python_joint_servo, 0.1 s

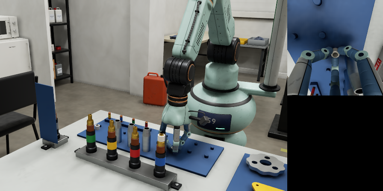R joints 8 31 106 2 34 31, 463 -67 26, 0 0 -100, 76 -65 0, 14, tips 0 -14 146, 13 7 146, -14 8 146. Torso joints 277. Base. Camera 1252 136 469, -88 -35 -32, -37 93 2
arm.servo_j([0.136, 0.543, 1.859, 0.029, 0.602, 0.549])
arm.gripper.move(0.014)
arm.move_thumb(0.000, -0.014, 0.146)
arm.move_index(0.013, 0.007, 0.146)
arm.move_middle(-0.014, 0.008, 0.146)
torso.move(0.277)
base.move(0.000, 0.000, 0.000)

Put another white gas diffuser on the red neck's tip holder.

arm.servo_j([0.136, 0.541, 1.858, 0.029, 0.604, 0.549])
arm.gripper.move(0.000)
arm.move_thumb(0.000, -0.007, 0.143)
arm.move_index(0.003, 0.002, 0.141)
arm.move_middle(-0.005, 0.003, 0.142)
